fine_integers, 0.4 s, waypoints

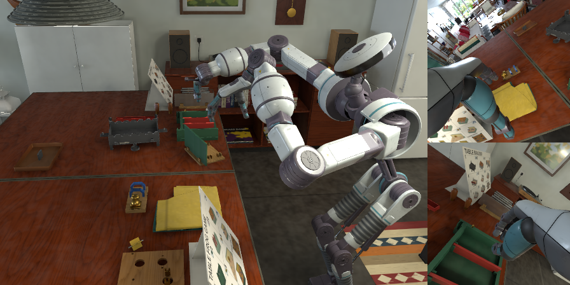R 729 -721 273, 0 -15 -99, -2 -99 15, 17, tips 22 39 153, 34 77 154, 10 77 155. L 681 32 479, 0 0 -100, -100 0 0, 119, tips 22 14 152, 30 -130 154, 6 -130 154. Base. Camera 942 1367 1069, -13 -88 -47, -99 14 1
72926,-72092,27275,29893,-260,37,1715,2171,3943,15307,3358,7690,15410,952,7705,15451,68145,3188,47870,-22193,22204,17,11900,2151,1358,15193,2992,-12964,15358,582,-13017,15446,0,0,0

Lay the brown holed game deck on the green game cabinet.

72944,-72119,27227,29886,-261,28,6973,1872,233,15505,3461,11929,15237,952,10505,15551,68154,3165,47875,-22190,22200,18,11900,2151,1358,15193,2991,-12964,15358,582,-13018,15446,-1,-1,-1
